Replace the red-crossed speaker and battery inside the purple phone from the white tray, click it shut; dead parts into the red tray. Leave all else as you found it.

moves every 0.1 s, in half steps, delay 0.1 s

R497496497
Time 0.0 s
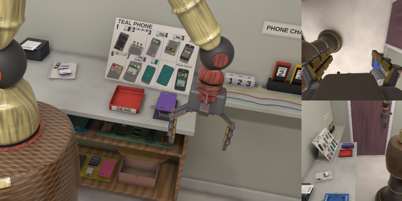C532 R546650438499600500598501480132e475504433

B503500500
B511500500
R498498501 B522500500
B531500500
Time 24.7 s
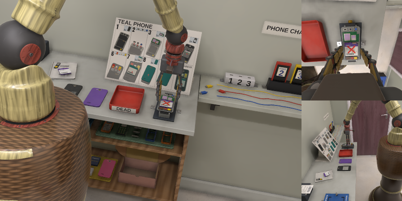C532 R535688559500600500599500484062e487537513

hold
R499496498
R496494498
R494494500
hold
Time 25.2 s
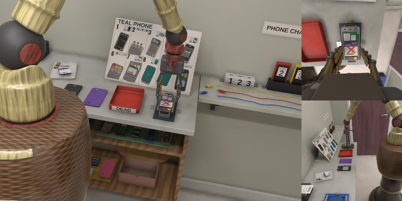C532 R535688559500600500599500483062e487537513

hold
hold
R499504498
R497510497500502500500
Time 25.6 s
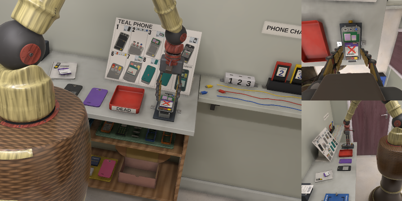C532 R535688560500600500599500484062e487537513

R497514497
R496514498500500500484
R496512498
R496508498
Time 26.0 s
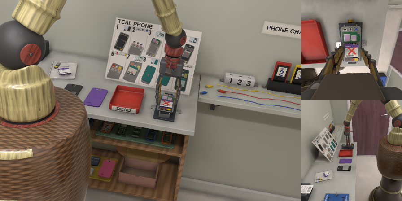C532 R535692560500600500599500483062e488539514

R499502498
hold
hold
hold
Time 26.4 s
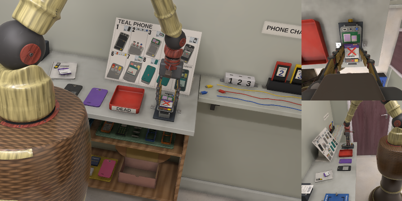C532 R535693560500600500599500483052e488540514

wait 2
R499492498500500500492
R499490498
R499484498
R499478498
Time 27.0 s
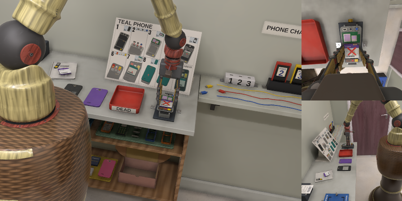C532 R535691560500600500599500483051e488540514

R499472498
R496478498
R497484500
hold
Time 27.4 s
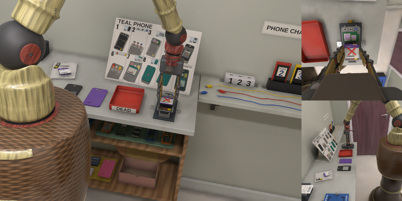C532 R535688560500600500599500483051e487537513

hold
R497498497
hold
hold
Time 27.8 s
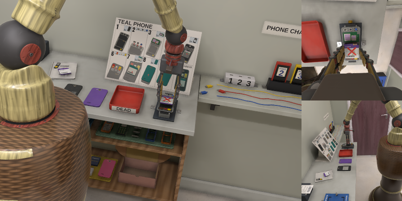C532 R535688560500600500599500483051e487537513

hold
R496496498
hold
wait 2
R489490502
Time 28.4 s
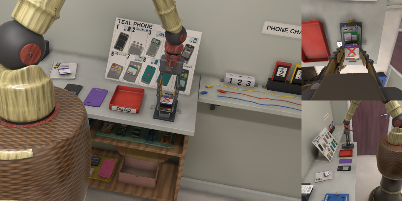C532 R535688560500600500599500483051e487537513

R477484507
R449482517
R426486527
R407492533
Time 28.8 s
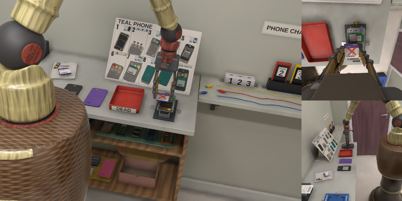C532 R524686564500600500599500483051e481534515

R401496538
R398500538
R401502538
R410512533
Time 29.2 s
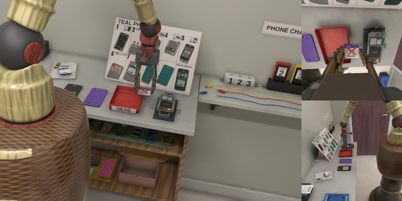C532 R506686571500600499599499483051e471531520

R421522528
R448528516
R474526507
R493514501
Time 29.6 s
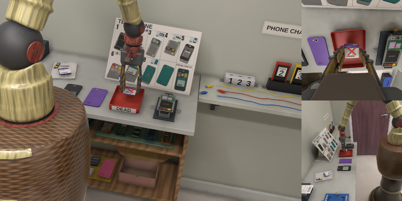C532 R494692576500600499599500483051e466535525

hold
R500496500502502499500
R499496498
hold
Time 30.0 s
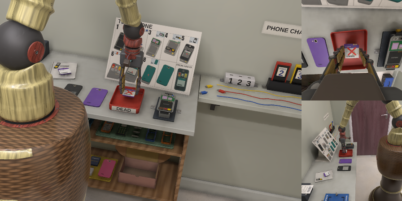C532 R494693576500600500598500482051e466535526

hold
hold
R502496499
hold
hold
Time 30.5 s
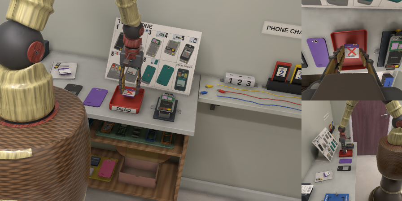C532 R495692576500600500598500482051e466535526

hold
R499508498
R499522496500498500500
R499532496
R499534496500500500510
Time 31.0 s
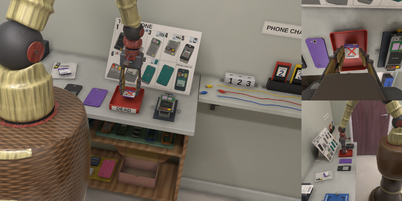C532 R495696576500600500599500483051e467538527

R499526496500500500508
R499516496
hold
hold
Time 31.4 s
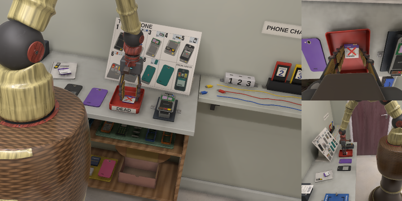C532 R495701576500600500599500483059e468541529

hold
hold
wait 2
R499486498
R502470496
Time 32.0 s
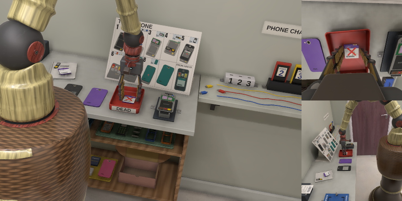C532 R495700575500600500599500483059e468541528

R512446490
R524430479500500500504
R547434465
R566450451
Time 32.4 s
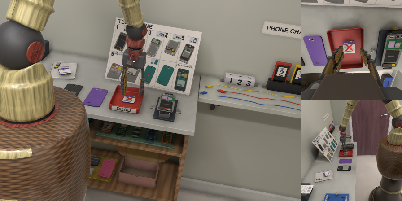C532 R500689572500600500599500483059e468532522

R580474442
R587488441
R588498440
R585498440
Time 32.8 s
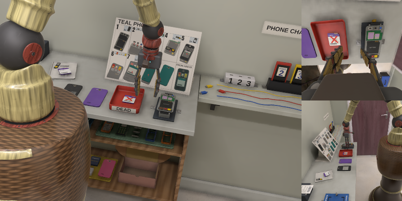C532 R520686559499600500599501483063e478531514

R578500444
R568504450
R548510464
R527512479
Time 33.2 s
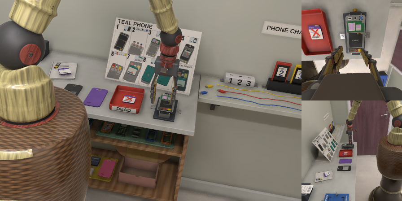C532 R532687550499600500599501483063e486533508

R508508491
R500500497
hold
hold
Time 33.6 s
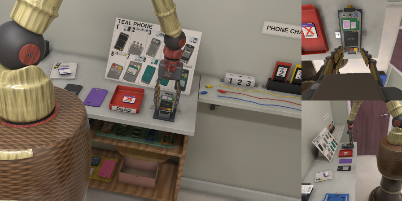C532 R533689549500600500599500483063e487534508

hold
R497504497
R497510497
R496514498
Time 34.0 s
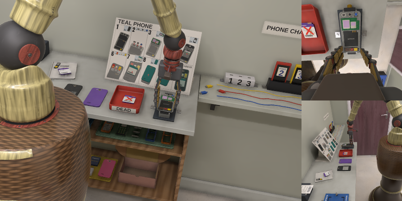C532 R533690549500600500599500483063e488535509

R497512500502500499488
R496510498
R497508497
hold
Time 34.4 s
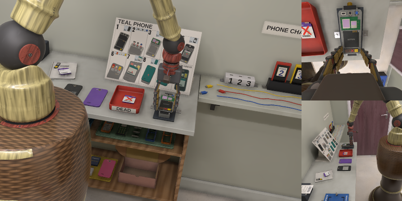C532 R533693549500600500599500483060e488537509

hold
hold
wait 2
R499496498500500500492
R499492498
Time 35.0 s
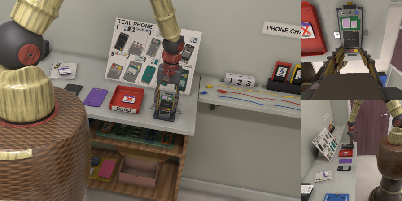C532 R533693549500600500599500483057e488537509

R499486498
R499480498
R499472498
R499474498
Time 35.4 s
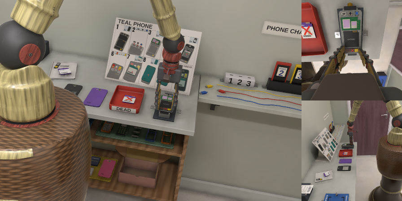C532 R533690549500600501599500483049e487535508

hold
R497494500
hold
R499496498500500500514
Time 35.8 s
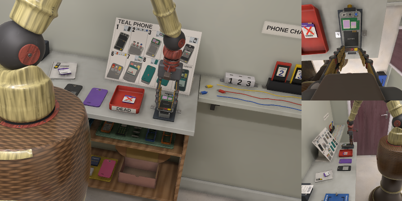C532 R533689549500600500599500483049e487534508

hold
hold
hold
hold
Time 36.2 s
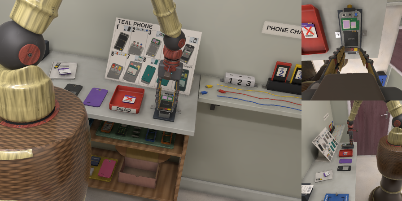C532 R533689549500600500599500483057e487534508

hold
R497498500
R497506500
R496512498
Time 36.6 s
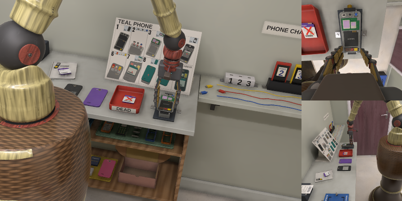C532 R533689549500600500599500483063e487534508

R496516498
R497514500500500500485
R499510498
R499506498
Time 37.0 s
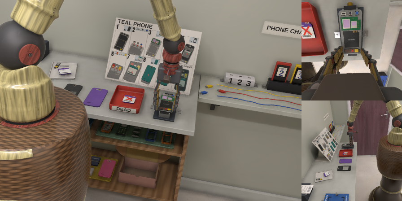C532 R533693549500600500599500483063e488537509

hold
hold
hold
hold
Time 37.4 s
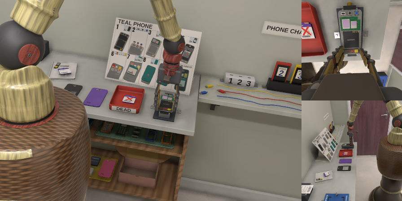C532 R533693549500600500599500483057e489537510

hold
R496498498
R494494500
R494486500
R493480498
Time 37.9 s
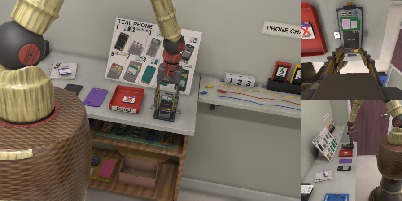C532 R533693549500600500599500483057e488537509

R493470498
R496472498
R499484498
hold
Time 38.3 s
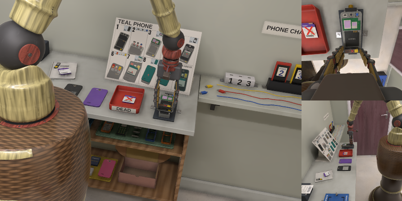C532 R532689549500600500599500483057e487534508

R499496498
hold
R496494498
R487490500
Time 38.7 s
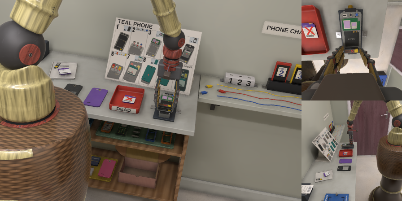C532 R532688549500600500599500483057e487533508

R477484504
R451482513
R426484519
R407490524
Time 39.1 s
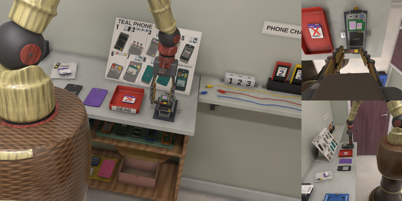C532 R521686553500600500599500483057e481530509

R400492528
R397498528
R397504525
R407514524
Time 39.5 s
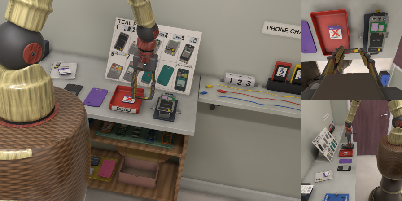C532 R503686558501600500599499483057e470527514

R420524521
R448528513501502502500
R474526504
R494514500
